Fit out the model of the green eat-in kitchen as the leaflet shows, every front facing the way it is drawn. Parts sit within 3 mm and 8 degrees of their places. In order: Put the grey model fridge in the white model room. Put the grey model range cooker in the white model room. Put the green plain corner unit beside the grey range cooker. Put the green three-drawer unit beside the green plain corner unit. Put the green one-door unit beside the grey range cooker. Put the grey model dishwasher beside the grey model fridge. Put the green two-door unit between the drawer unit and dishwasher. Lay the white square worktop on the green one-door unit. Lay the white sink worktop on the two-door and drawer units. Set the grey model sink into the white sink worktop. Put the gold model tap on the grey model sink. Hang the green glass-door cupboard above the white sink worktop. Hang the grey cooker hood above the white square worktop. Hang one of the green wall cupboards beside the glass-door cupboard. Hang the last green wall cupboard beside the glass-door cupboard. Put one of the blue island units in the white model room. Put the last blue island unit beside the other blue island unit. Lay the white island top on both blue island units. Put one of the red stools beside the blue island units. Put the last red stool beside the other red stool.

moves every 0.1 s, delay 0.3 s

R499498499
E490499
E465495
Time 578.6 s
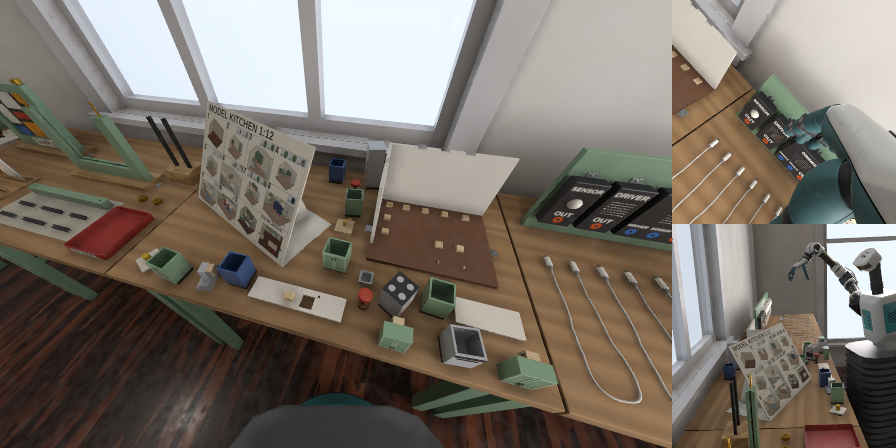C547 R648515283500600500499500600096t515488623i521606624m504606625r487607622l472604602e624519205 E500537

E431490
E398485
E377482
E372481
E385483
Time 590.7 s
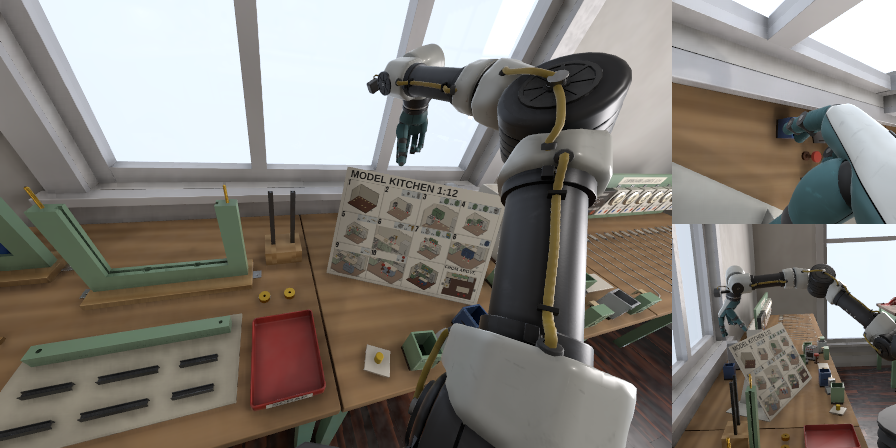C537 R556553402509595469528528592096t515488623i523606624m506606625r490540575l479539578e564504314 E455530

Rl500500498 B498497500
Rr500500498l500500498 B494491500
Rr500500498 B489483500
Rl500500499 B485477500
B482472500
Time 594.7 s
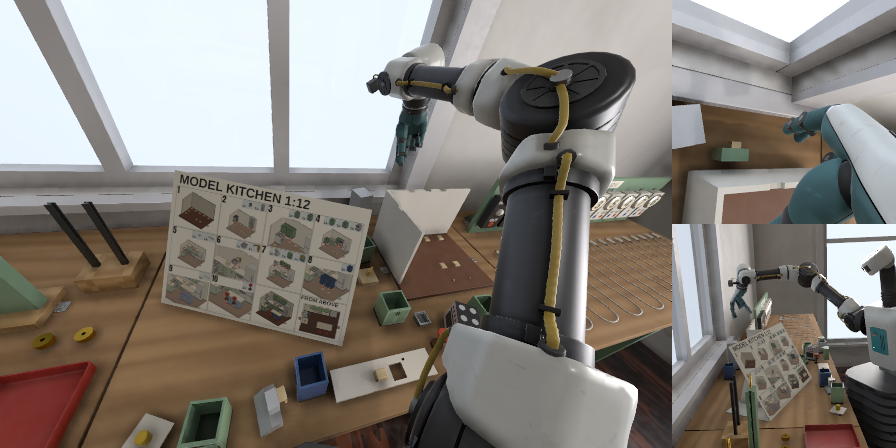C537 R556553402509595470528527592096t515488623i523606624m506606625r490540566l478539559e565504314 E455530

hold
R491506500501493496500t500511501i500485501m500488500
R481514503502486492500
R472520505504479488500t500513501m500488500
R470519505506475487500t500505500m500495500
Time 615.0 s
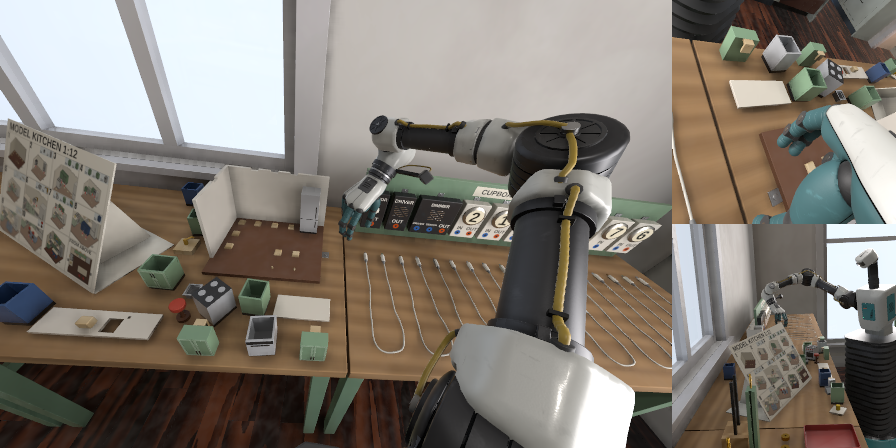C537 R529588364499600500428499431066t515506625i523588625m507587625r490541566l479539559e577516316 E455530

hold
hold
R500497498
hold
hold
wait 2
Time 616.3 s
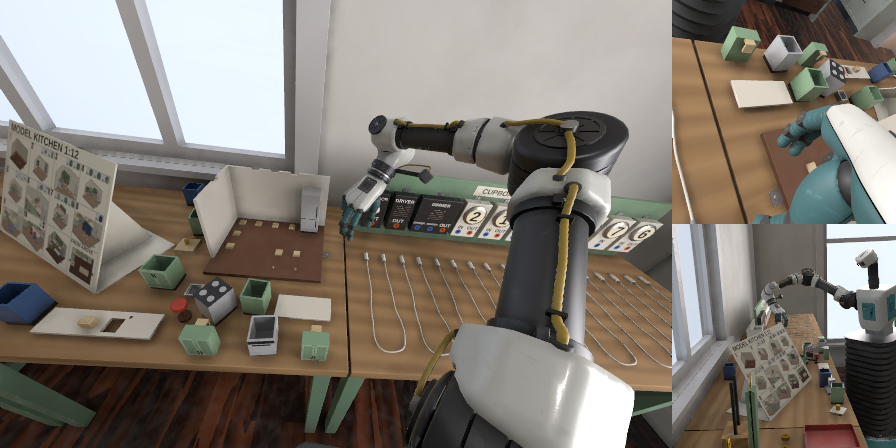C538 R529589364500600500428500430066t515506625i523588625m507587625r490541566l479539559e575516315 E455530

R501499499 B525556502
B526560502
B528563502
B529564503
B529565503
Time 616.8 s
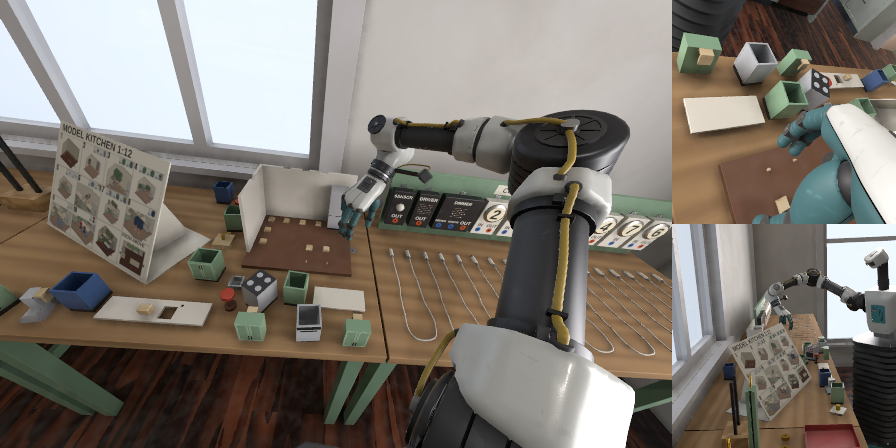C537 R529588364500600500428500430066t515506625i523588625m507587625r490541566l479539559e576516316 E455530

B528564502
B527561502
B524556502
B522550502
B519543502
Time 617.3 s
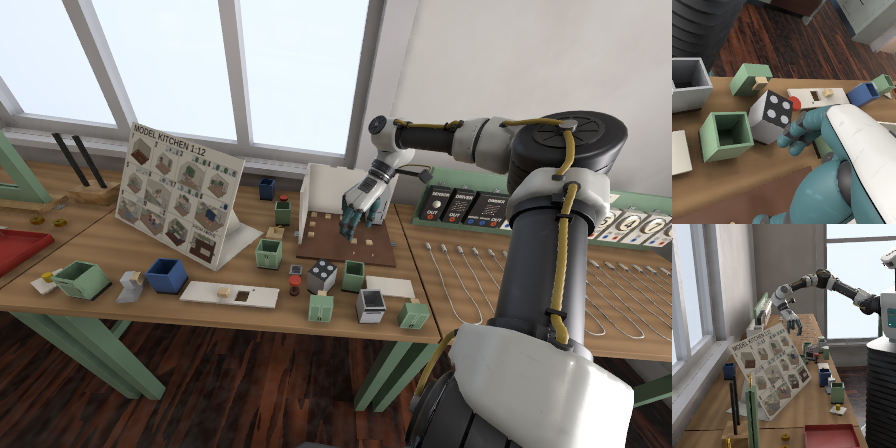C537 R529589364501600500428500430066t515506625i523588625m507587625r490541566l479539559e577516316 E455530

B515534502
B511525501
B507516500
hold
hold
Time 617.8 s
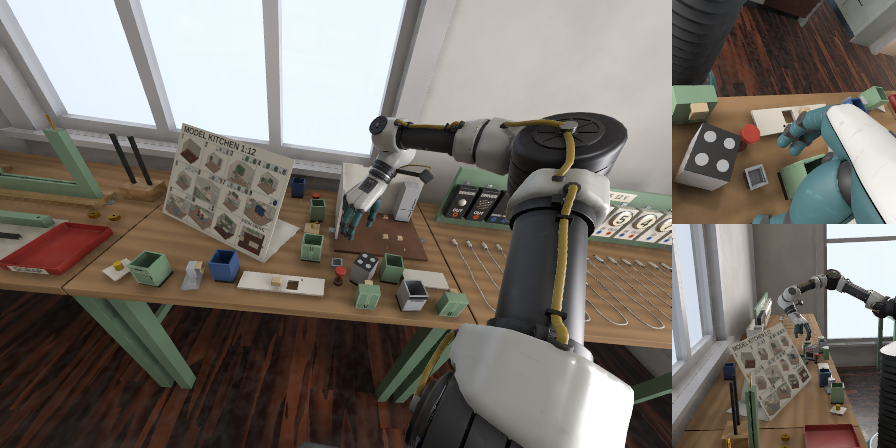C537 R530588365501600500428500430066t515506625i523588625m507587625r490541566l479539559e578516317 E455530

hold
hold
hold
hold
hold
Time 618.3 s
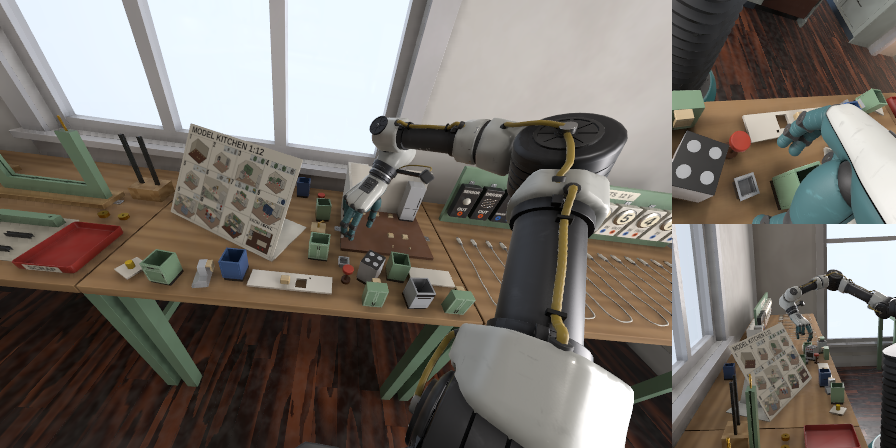C537 R530589364500600500428500430066t515506625i523588625m507587625r490541566l479539559e576516316 E455530

hold
R502499497500499500500t500498500i500502500m500502500
R509500490498496498500t500496500i500504500m500504500
R518502481495492495500
R525505475493488492500
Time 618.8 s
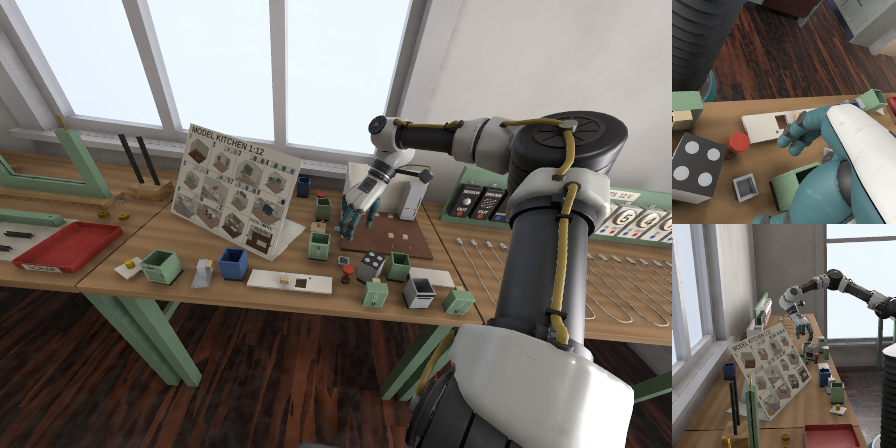C537 R529588364500600500428500430066t515506625i523588625m507587625r490541566l479539559e576516316 E455530

R527507473492486490500
R521510479493487491500
R512512487494490493500
R505509494497494496500
hold
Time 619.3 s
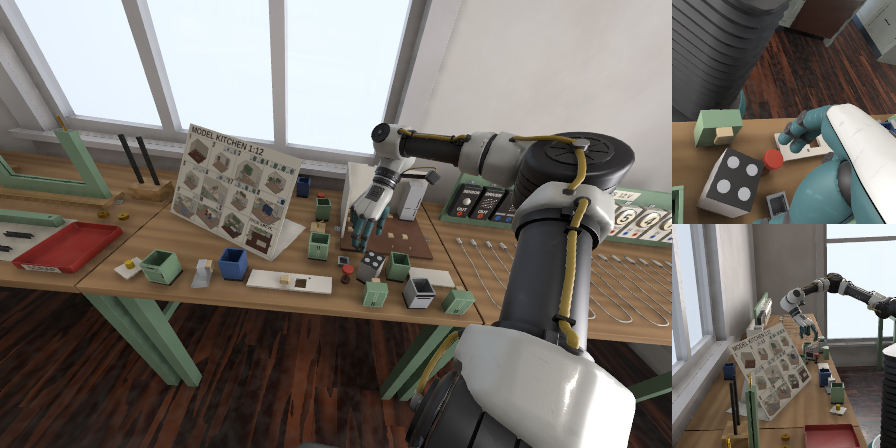C537 R538591356510599493439500421074t515502625i523591625m507591625r490541566l479539559e582522315 E455530

hold
hold
hold
R500508498
R499517497500500499500
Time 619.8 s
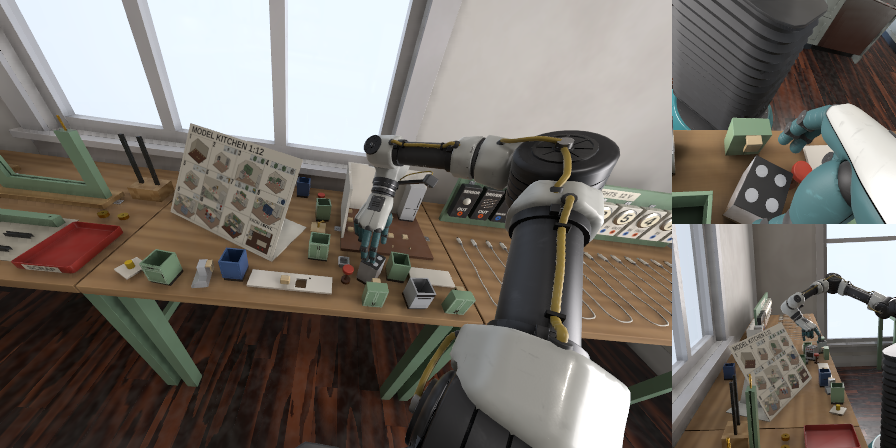C537 R542595353517598489447500415074t515502625i523591625m507591625r490541566l479539559e580521317 E455530

R499522497
R500520498
R500516498
R501512498
R500506498
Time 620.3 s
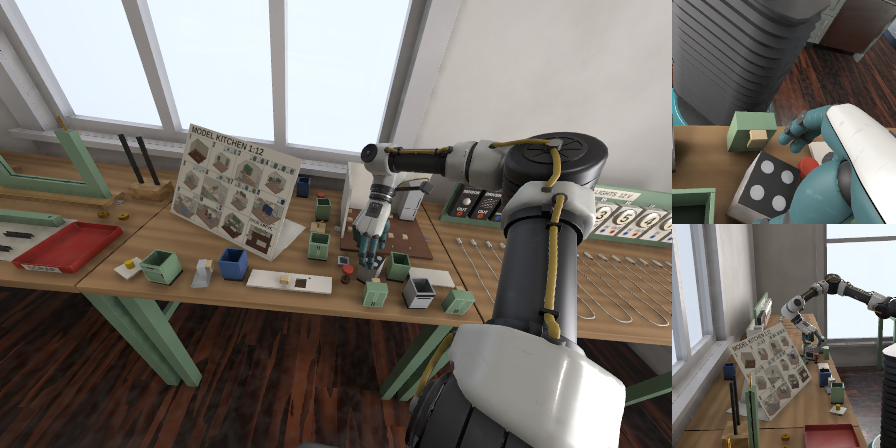C537 R541600353518598489447500415074t515502625i523591625m507591625r490541566l479539559e578522318 E455530

hold
hold
hold
Rt500504500i500495500m500495500
hold
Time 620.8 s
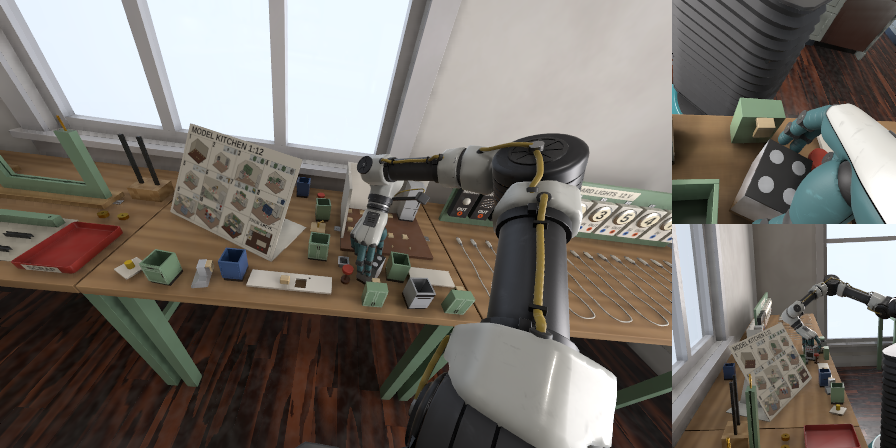C537 R541606353518598489447500415074t515502625i523591625m507591625r490541566l479539559e576523320 E455530

Rt500504500i500495500m500495500
Rt500504500i500495500m500495500
Ri500495500m500495500
Rt499504500i500495500m500495500
Rt499504500i500495500m500495500
Rt500504500i500495500m500495500
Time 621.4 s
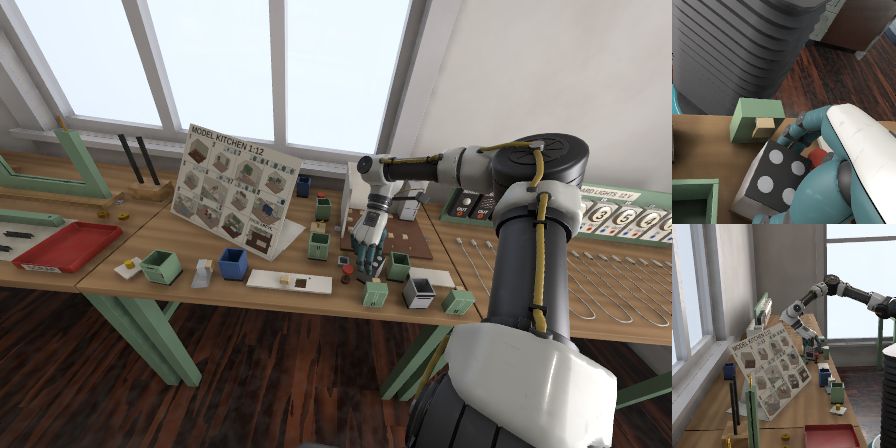C537 R541606353518598489447500415063t516507625i523585625m507585625r490541566l479539559e577523320 E455530

Rt500503500i500499500m500498500
Rt501514498i500495499m500494498r500500498l500500498
Rt502524497i499490499m499490497r500500497
Rt502526496i499488499m499488497r500500497l501500497
R501496498t501527495i499485498m499485496r500500497
R501490498r500500497l501500498
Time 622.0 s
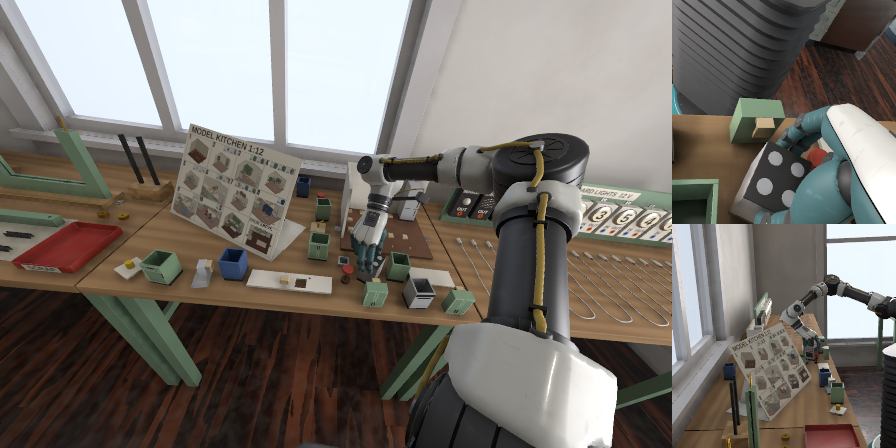C537 R541606353518598489447500415054t515510625i523580625m507580626r490541565l479539559e577523320 E455530

R501483497r500500497l500500498
R501477496r500500497l500500498
R501475495
R500482496t502527495m500486497r500501497l500501498
R500491497
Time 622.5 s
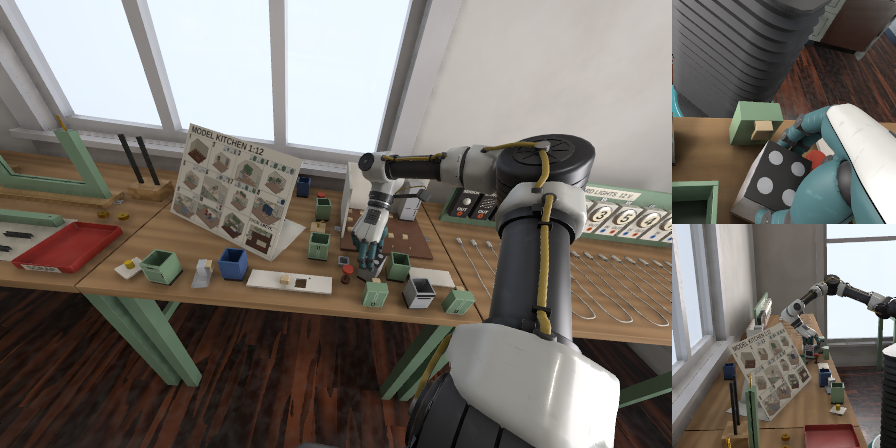C537 R542603353518598489447500415052t515512624i523579626m506579625r490541560l479539555e578523319 E455530

hold
Rr499501499l500501499
hold
R501494498500503500500
R501487499500507500500
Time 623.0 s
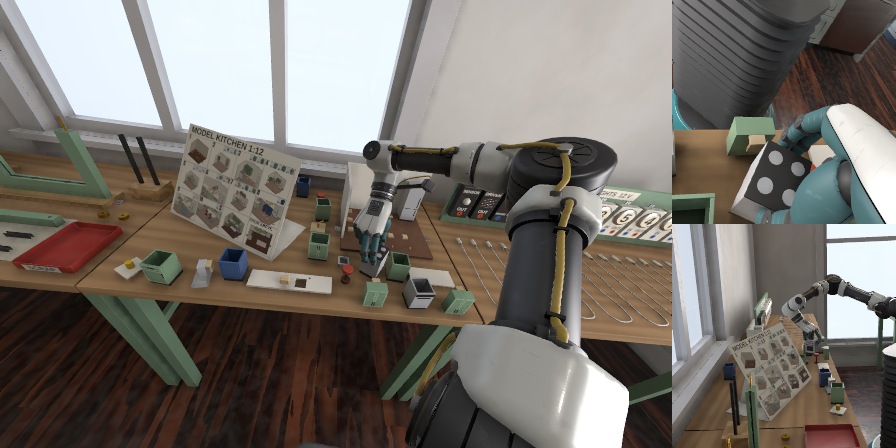C537 R542597352518598489447500415052t515512624i523579626m506579625r490541557l479540552e581523317 E455530

R501475502500514500500
R501462508500522500500
R501452514500529500500
R501446520500533500500
R500445525500534500500
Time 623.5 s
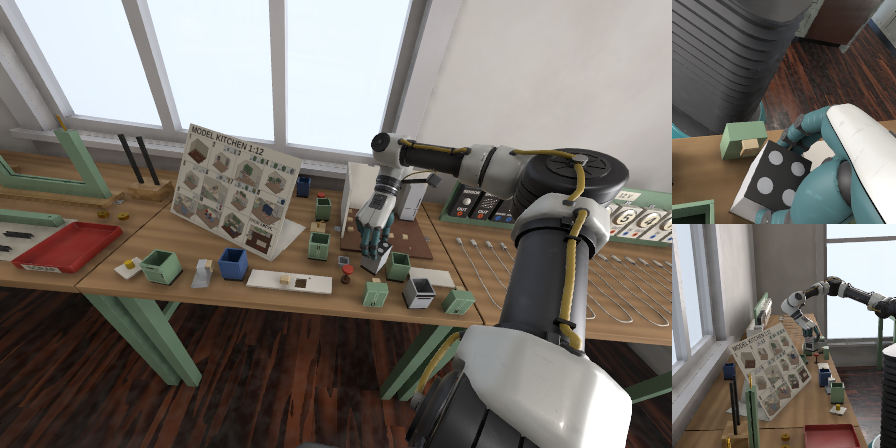C537 R542591353516598487437500423052t515512624i523579626m506579625r490542557l478541552e585526315 E455530

R499446529500536500500
R499452530500536500500
R500459532501536500500
R500468533501536500500
R499476535501537500500
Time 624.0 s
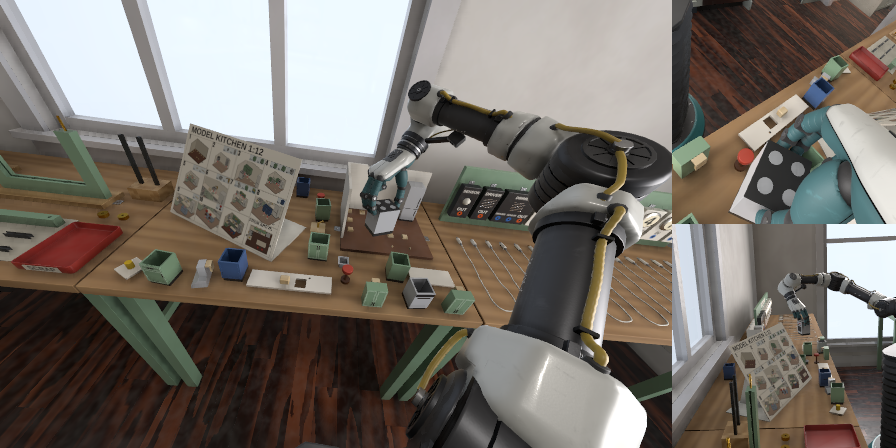C537 R541567365507598479405500468052t515512624i523579626m506579625r490542557l478541552e586519311 E455530

R498485535500537500500
R498493534500536500500
R499504534501536500500
R498513534501537500500
R498522534501536500500
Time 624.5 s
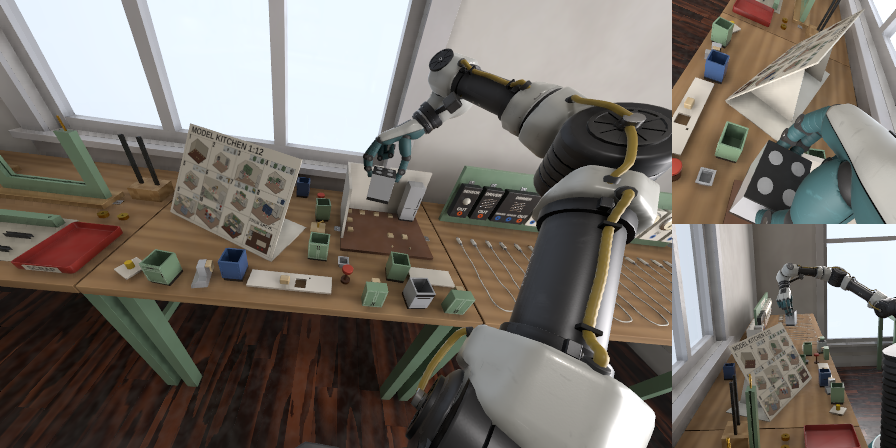C537 R540555382494598479404500529052t515512624i523579626m506579625r490542557l478541552e582512310 E455530

R497528531501534500500
R496533528501532499500
R495535526501531500500
R495538524501529500500
R495540522501528500500
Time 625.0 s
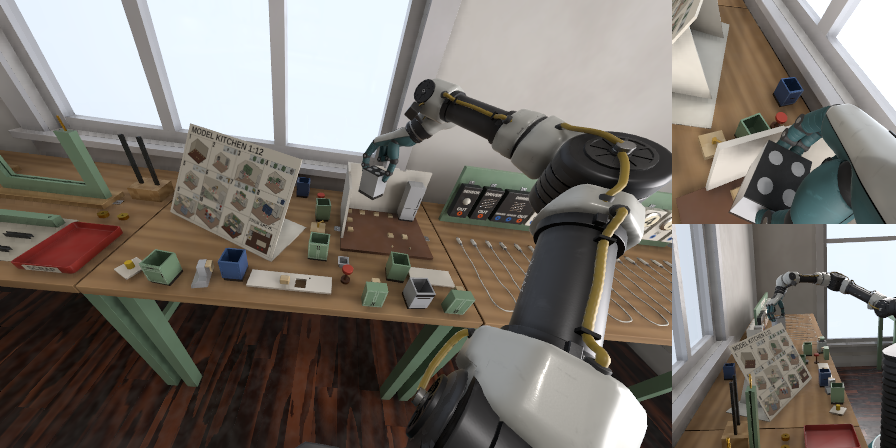C537 R539564399483598486437500577052t515512624i523579626m506579625r490542557l478541552e586519311 E455530

R494539519501526499500
R494537516501524499500
R493533512501521499500
R493530508501518500500
R492527504501513500500
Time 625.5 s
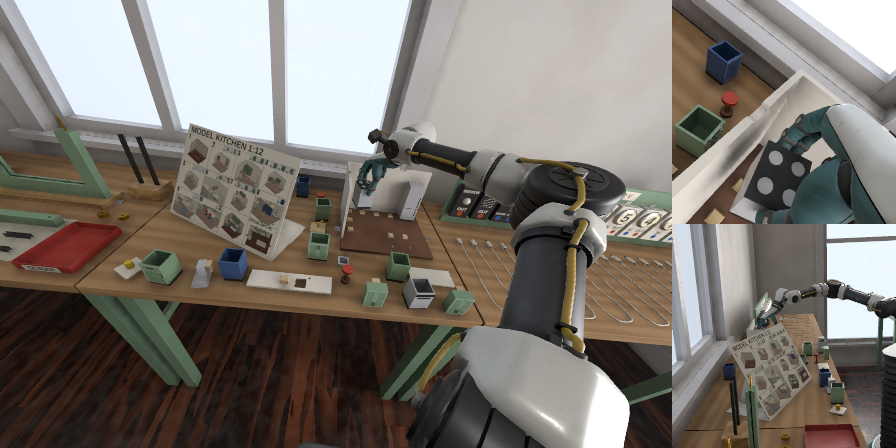C537 R536583412479598495479500598052t515512624i523579626m506579625r490542557l478541552e587530315 E455530

R493525502
R494519501
R497508500
hold
hold
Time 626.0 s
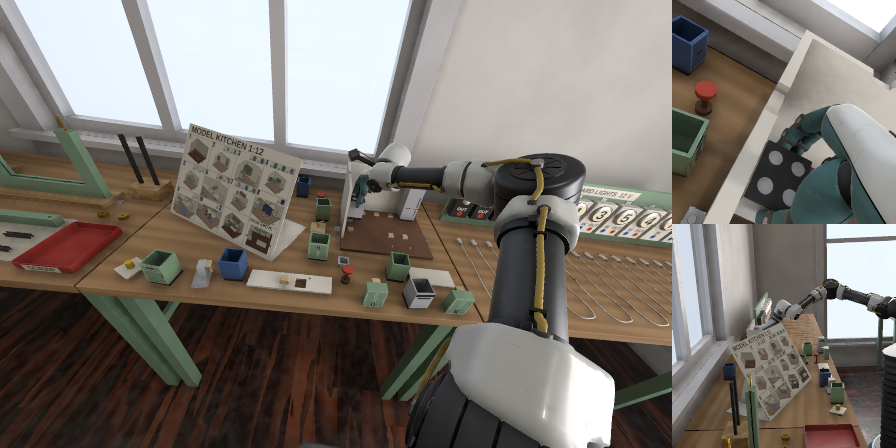C537 R533597416479598501501500600052t515512624i523579626m506579625r490542557l478541552e581529320 E455530

R500498497
hold
R498499498
R496501498499500501500
R495502498
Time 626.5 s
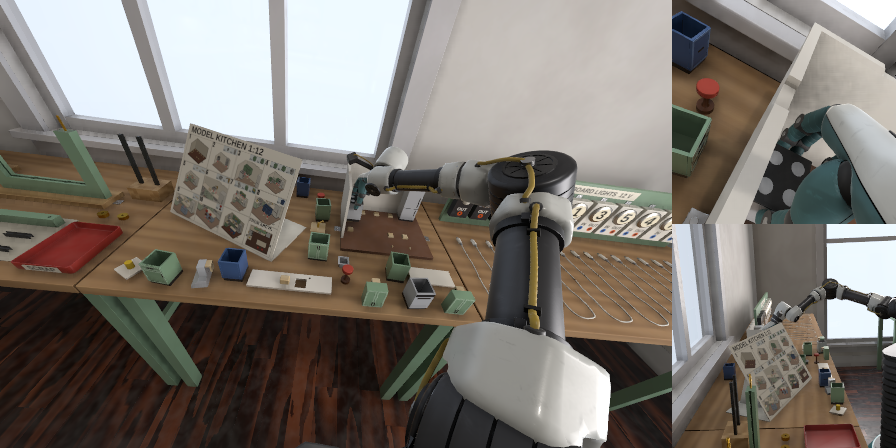C537 R532599417479598501501499600052t515512624i523579626m506579625r490542557l478541552e579529321 E455530

R497503498
R499504498
R500504498
R500504497
R500504497
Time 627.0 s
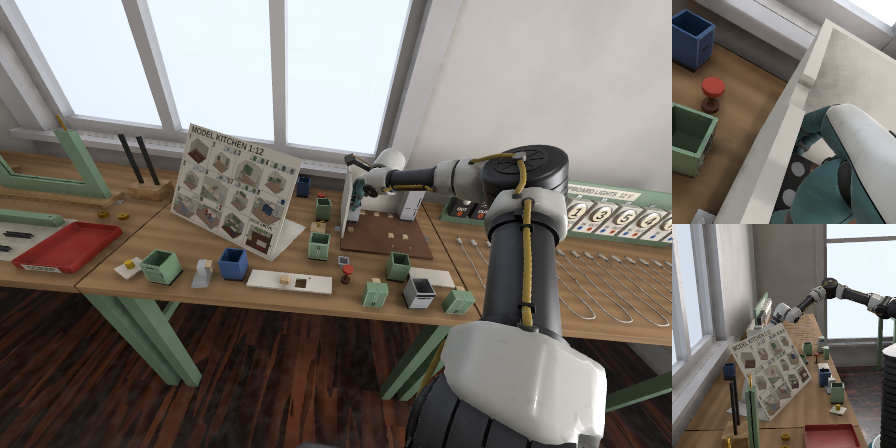C537 R531601417478598500501501600052t515512624i523579626m506579625r490542557l478541552e577528321 E455530

R500503497
hold
hold
Rt502521497i499489498m500489497r500501499
Rt501507500i500496500m500496500
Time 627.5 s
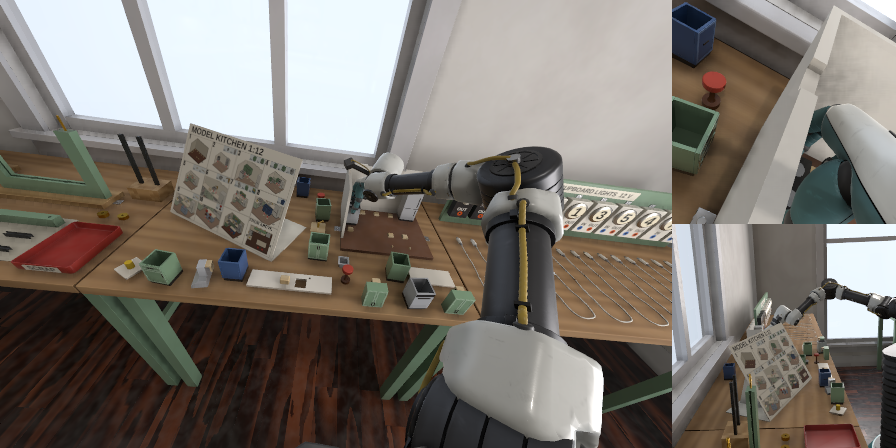C537 R531603417478598500501500600052t515512624i523579625m506579625r490542557l478541552e576529322 E455530

Rt500499500i500501500m500501500r500499500
Rt500497500i500504500m500503500r500499500
Rt500496500i500505500m500505500
Rt500493500i500509500m500510500r500499502l500499502
Rt500496500i500506500m500507500r500499506l500498505
Rt500499500r500499505l500499504
R500497498
R500491498t500501500m500499500r500500502l501500502
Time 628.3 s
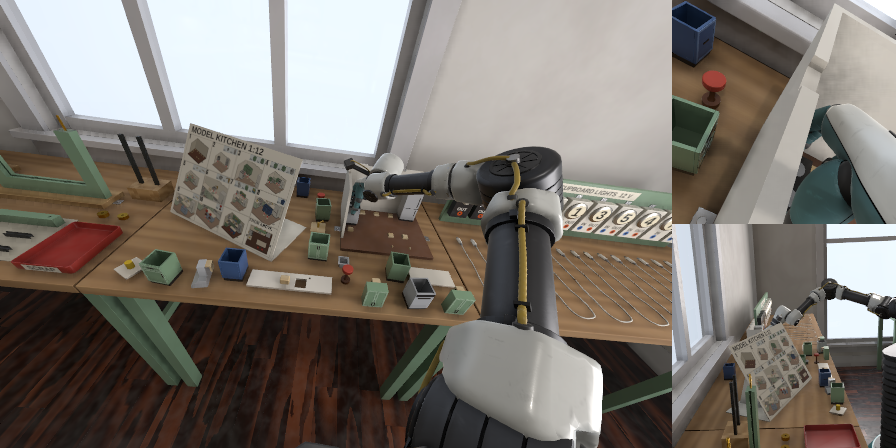C537 R531604417478598500501501600065t515506625i524585626m507585626r490541557l478541552e576529322 E455530

R501483498r500500502
R501473497r500500502
R503467495r500500502l500500502
R504458493500502499500r500500502
R505452489500505499500r500500502
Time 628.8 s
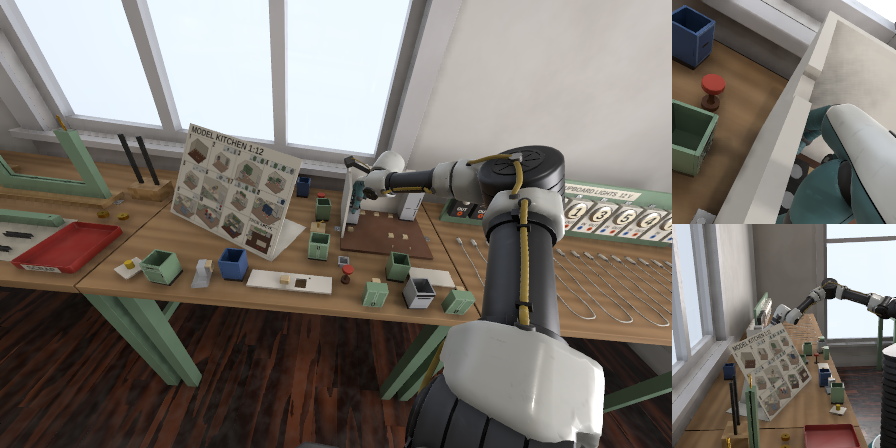C537 R531601417478598500501500600069t515505624i524588626m507588626r490540563l478539557e576528322 E455530

R504452477500509498500
R503458464499513498500
R503463455499516498500
R502466450499518497500
R501471446499520497500
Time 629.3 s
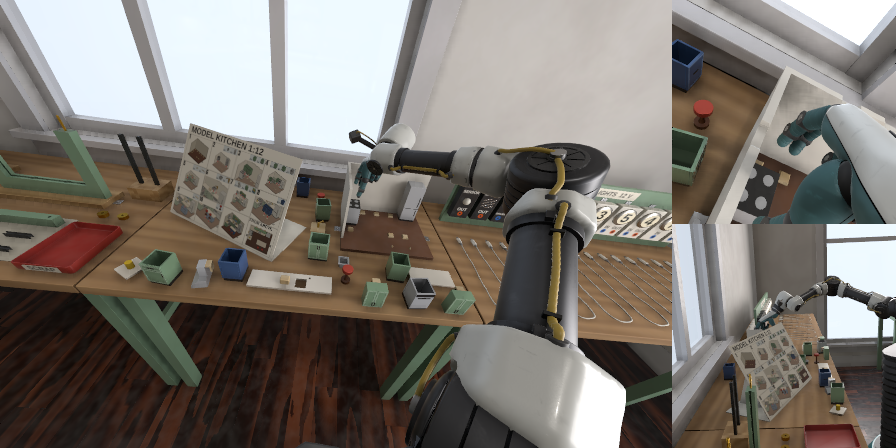C537 R533582413480598501507500600068t515505624i524588626m507588626r490540566l478539559e583526317 E455530

R501476444499522496500
R500488445498525496500
R500501450497528495500
R499521464496530495500
R498538479496531496500
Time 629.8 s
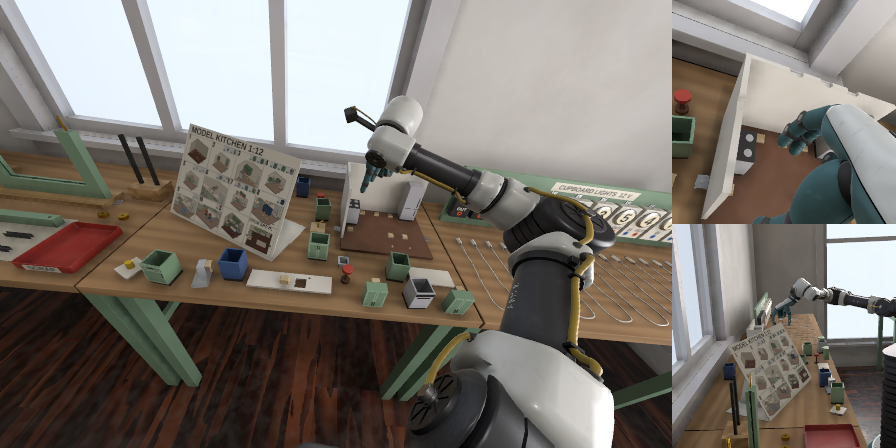C537 R534567391484599506537500593068t515505624i524588626m507588626r490540566l478539559e593544314 E455530

R497550493496529497500
R497552499496525497500
R498544496497522498500
R498533490497518499500
R500517489499512500500
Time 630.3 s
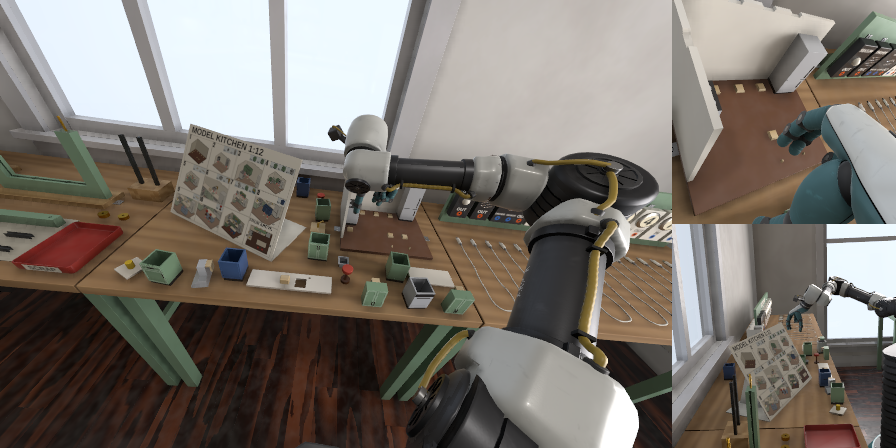C537 R534579376494600507576500565068t515505624i524588626m507588626r490540566l478539559e587523313 E455530

R500506493
R500499497500501500500
R500498499
hold
B501501496
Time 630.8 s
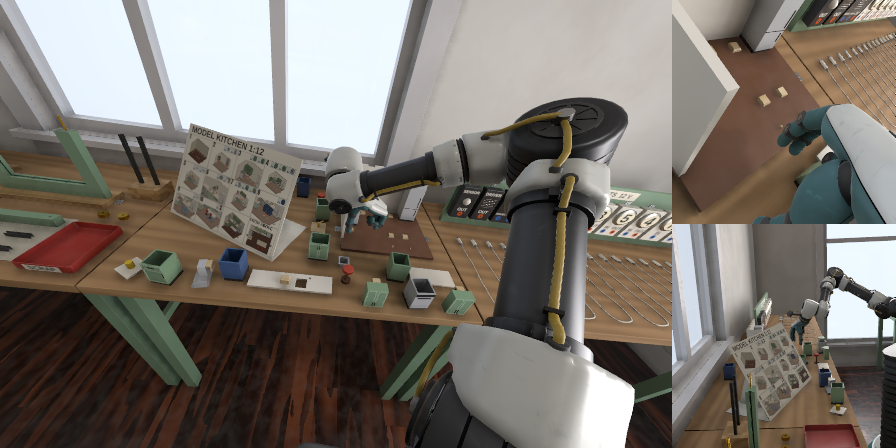C537 R534594374498600504590500543068t515505624i524588626m507588626r490540566l478539559e574513316 E455530

B504504484
B509508466
B513512449
B516515438
B517516435
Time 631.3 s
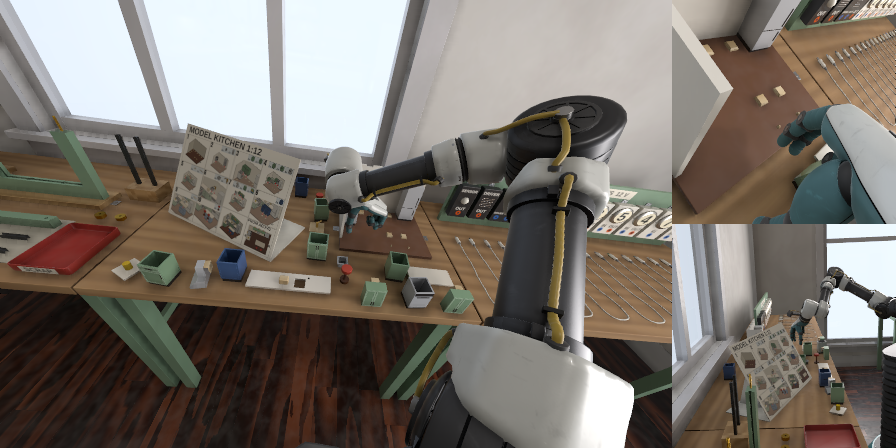C537 R534594374498600504590500544068t515505624i524588626m507588626r490540566l478539559e573513316 E455530

B516515440
B513512452
B507507471
hold
hold
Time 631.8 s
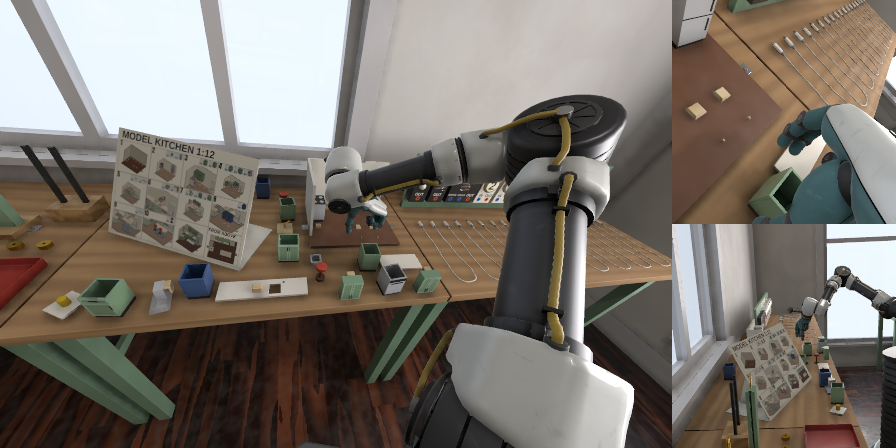C537 R534593374498600504590500544068t515505624i524588626m507588626r490540566l478539559e573513316 E455530

hold
hold
hold
hold
hold
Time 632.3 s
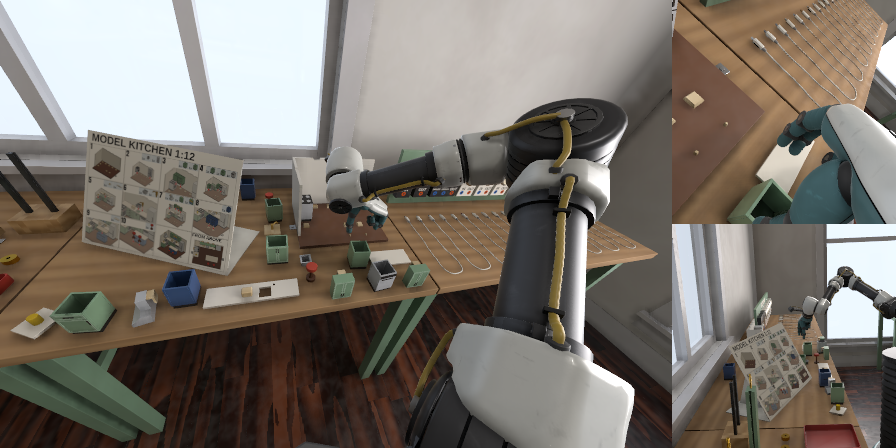C537 R534594374498600504590500544068t515505624i524588626m507588626r490540566l478539559e573513316 E455530

hold
R501498492499505500500t500502500i500499500m499499500
R502498485498511499500t500511500i500495500m499495499r500500499l501500499
R502499482498515499500t500505500i500498500m500497499r500500499l501500500
R501500483498516499500t500513499i500493500m500493499r500500498l500500498
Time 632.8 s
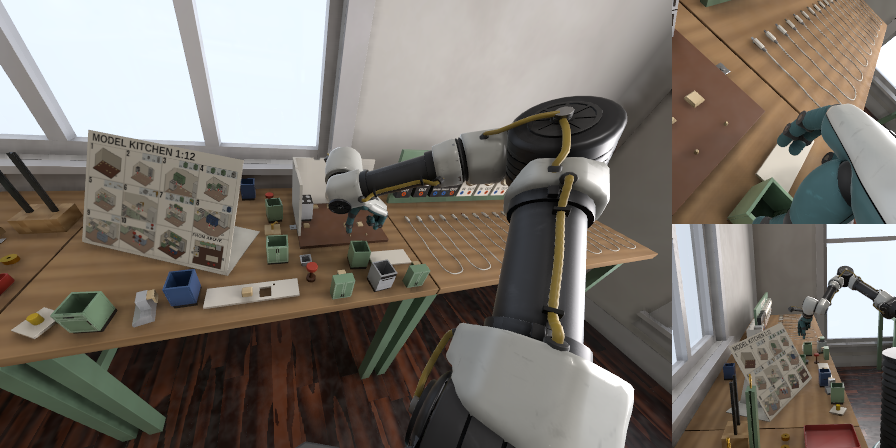C537 R534594374498600504590500543068t515505624i524588626m507588626r490540566l478539559e573513316 E455530

R500502487498514499500t500496500i500501500m500502501r500500501l500500501
R499503491498511500500t500494500m500503501
R499502495499506500500
hold
hold
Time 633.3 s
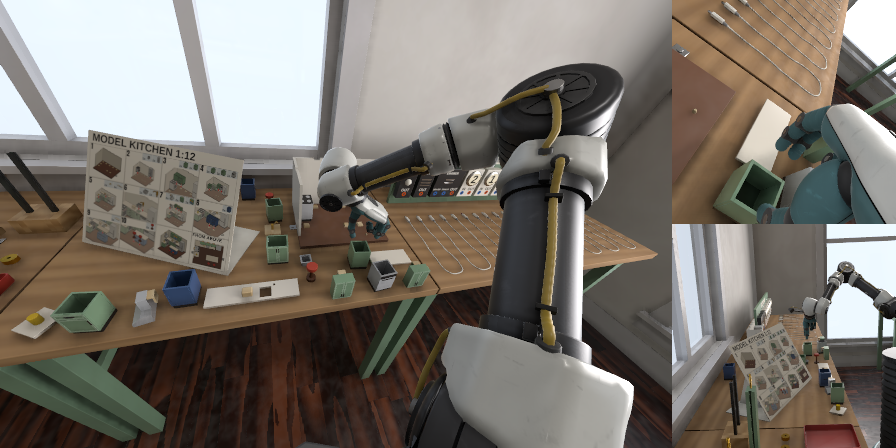C537 R535594367500600501598500522056t515513624i524584626m506584625r490540565l479539559e566506315 E455530

R501508498
R500517498500501500500
R500522498
R500519499
R500516499
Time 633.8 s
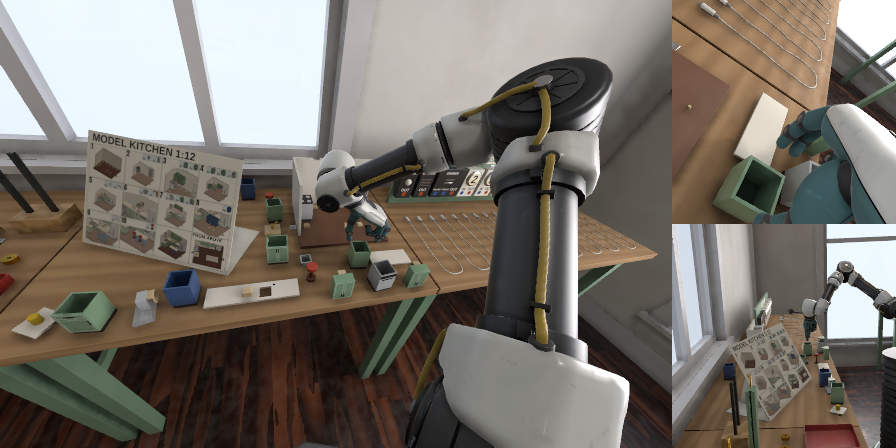C537 R535597366500600500598500518063t515508624i524586626m506586626r490540566l479539560e563506316 E455530

R500512498
R500505499
hold
hold
hold
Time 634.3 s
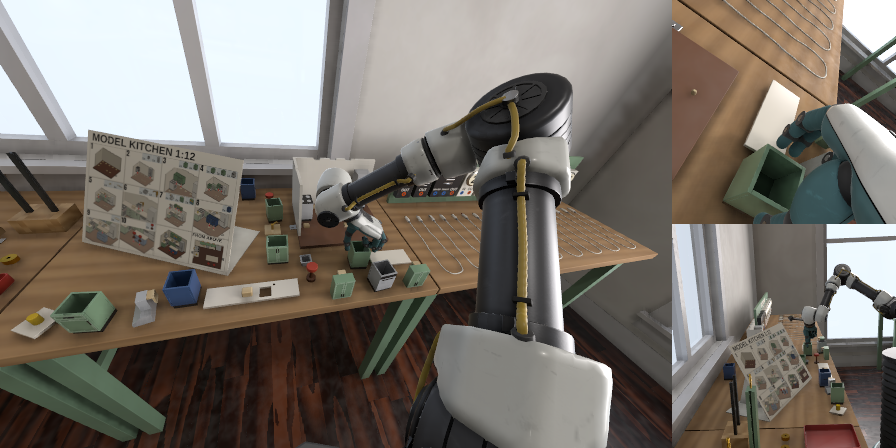C537 R535606366500600500599500517063t515508624i524586626m506586626r490540566l479539560e561509319 E455530

hold
Rt500505500i500496500m500495500
hold
Rt500505500i500495500m500495500
Rt500504500i500495500m500495500
Rt500504500i500495500m500495500
Rt500504500i500495500m500494500
Rt500499500i500495500m500499500
